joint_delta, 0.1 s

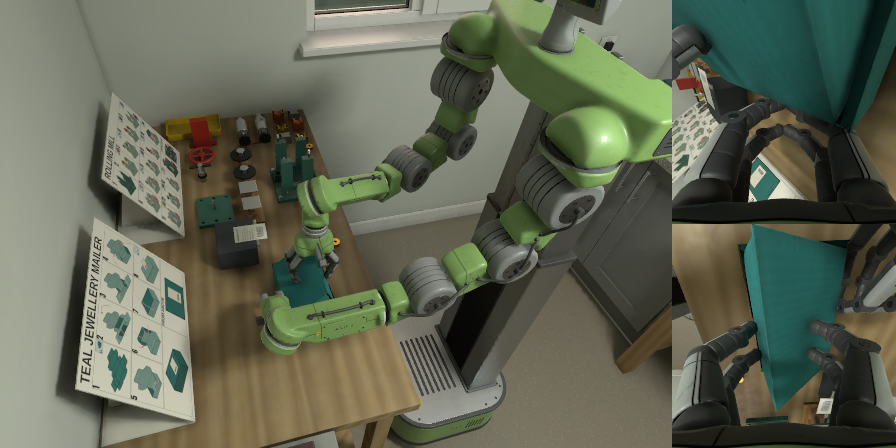R joints -25 -6 76 41 51 -138 76, 504 -4 979, 6 1 -100, 100 2 6, 56, tips 19 -36 147, 18 36 147, -18 36 147, -18 -36 146. L joints 2 22 34 35 81 -110 -54, 612 36 914, 1 -71 -71, -1 71 -71, 0, tips 18 8 146, 18 -5 146, -18 -7 146, -18 6 146. Torso joints 762. Base. Camera 665 683 1893, -21 -66 -72, -96 27 4

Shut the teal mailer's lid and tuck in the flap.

R477414476631403587446498t500501500i500500501m500499501r500501500 L500497502502500500502500t500498499i500504498m500504498r500497498 B500500500
